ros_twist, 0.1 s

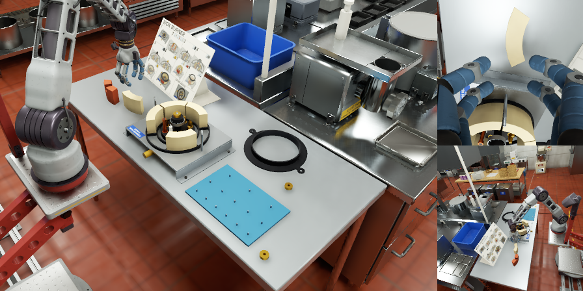R 721 282 174, 0 -1 -100, 97 24 0, 46, tips 19 -31 146, 18 31 147, -18 31 147, -18 -31 147. Base. Camera 31 -988 1012, 52 55 -65, 74 -67 3

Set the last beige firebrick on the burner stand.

twist: {linear: {x: 0.000, y: 0.056, z: -0.192}, angular: {x: 0.04, y: -0.07, z: -0.16}}
gripper: {position: 0.046}
thumb: {thumb_x: 0.000, thumb_y: 0.000, thumb_z: 0.000}
index: {index_x: 0.000, index_y: 0.000, index_z: 0.000}
middle: {middle_x: 0.000, middle_y: 0.000, middle_z: 0.000}
ring: {ring_x: 0.000, ring_y: 0.000, ring_z: 0.000}
cmd_vel: {linear: {x: 0.000, y: 0.000}, angular: {z: 0.00}}
